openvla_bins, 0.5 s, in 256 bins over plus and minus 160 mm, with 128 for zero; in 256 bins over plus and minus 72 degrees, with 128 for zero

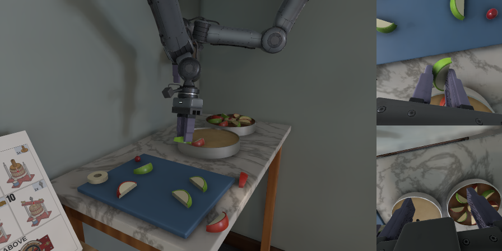R -22 -202 1087, 0 96 29, 50 -25 83, 94. L -11 37 787, -8 99 6, -62 -10 78, 25. Base. Camera 351, 0 -96 -29

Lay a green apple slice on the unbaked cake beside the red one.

128 128 128 128 128 128 255 136 107 202 150 163 119 61 128 128 128
